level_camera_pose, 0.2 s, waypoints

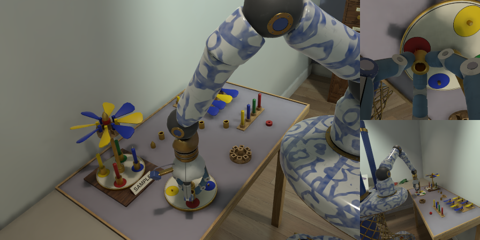R -40 710 628, 0 100 5, 16 -5 99, 14, tips 0 -15 145, 14 7 145, -12 7 145. Base. Camera 761, -6 59 81, 99 10 0
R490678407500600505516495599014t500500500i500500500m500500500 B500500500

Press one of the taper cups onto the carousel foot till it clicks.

R490679406500600505516495599000t500519489i476487484m523486483
